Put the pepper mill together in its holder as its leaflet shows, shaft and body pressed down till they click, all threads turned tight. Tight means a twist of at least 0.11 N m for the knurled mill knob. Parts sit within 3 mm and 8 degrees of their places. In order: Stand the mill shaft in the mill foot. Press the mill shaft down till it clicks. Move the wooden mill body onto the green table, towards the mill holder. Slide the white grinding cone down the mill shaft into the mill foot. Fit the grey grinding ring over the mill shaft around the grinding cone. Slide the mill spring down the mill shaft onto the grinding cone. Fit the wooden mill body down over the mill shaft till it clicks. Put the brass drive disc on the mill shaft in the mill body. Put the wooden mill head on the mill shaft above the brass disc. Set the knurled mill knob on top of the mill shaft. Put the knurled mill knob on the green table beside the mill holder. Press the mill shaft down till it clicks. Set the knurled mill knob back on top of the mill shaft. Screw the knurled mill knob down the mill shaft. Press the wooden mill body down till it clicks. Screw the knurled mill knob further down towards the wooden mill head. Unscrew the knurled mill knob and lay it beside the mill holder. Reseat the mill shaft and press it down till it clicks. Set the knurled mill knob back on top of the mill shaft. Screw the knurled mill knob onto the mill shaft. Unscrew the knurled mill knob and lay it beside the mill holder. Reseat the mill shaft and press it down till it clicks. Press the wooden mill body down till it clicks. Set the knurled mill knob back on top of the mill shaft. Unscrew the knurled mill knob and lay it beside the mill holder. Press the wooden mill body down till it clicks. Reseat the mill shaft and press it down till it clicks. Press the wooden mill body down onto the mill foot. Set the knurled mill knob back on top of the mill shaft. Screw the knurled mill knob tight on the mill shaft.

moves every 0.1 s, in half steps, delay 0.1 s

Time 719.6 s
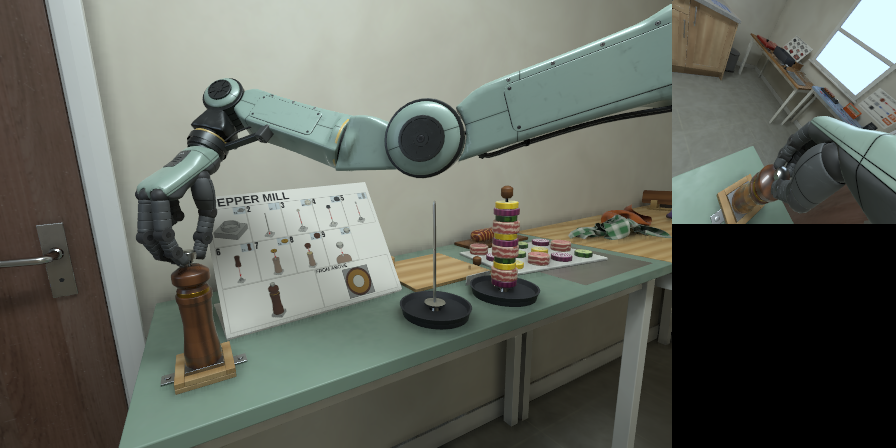C511 R440531372500600500439500421014t519539648i530572649m508572649r487552568e531495367

R500520503
R500522503
hold
R500520500
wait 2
R500516500
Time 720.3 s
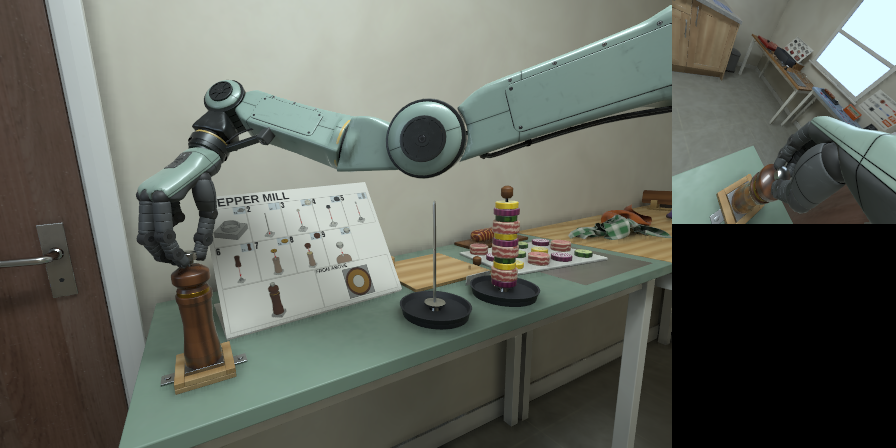C511 R440532372499600500440499420014t519539648i530572649m508572649r487552568e531496367

R500514500500504497500
R500512500500520497500
R500512500500534500500
R500514500500544500500
R503514500500556497500
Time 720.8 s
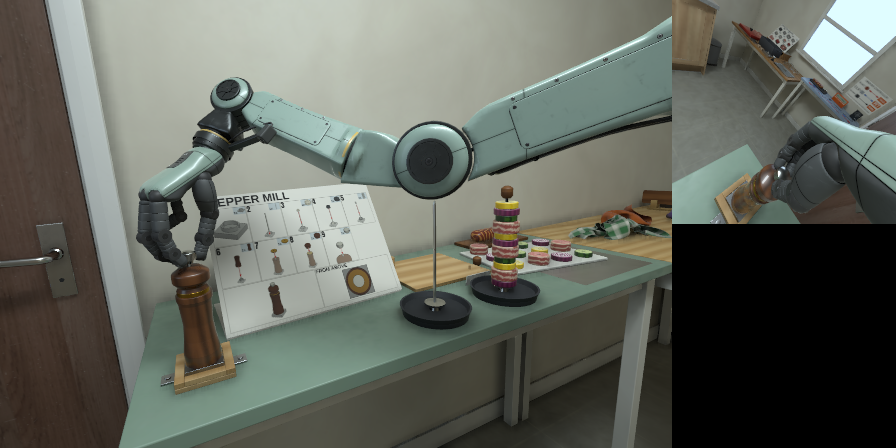C511 R440532372499600500423499436014t519539648i530572649m508572649r487552568e534506365

R502514499500564497500
R499514498500568500500
R500514500500574500500
R502514499500578497500
R502514499500582497500
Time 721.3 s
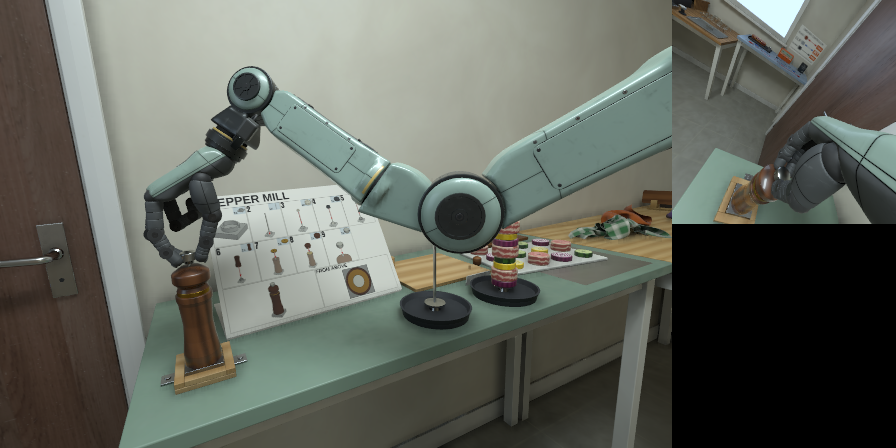C511 R441532372499600499400499498014t519539648i530572649m508572649r487552568e540521355

R500514497500584497500
R500514497502584499500
R499514498503586497500
R500514497502586496500
R500514497500584497500
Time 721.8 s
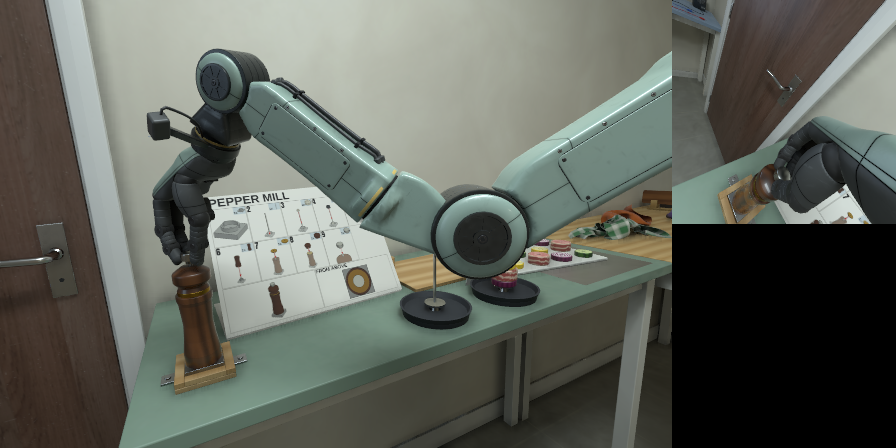C511 R441532372499600499430500571014t519539648i530572649m508572649r487552568e537521342

R499514498502580499500
R499514498503574497500
R499514498502566496500
R499514498500560497500
R499514498500554497500
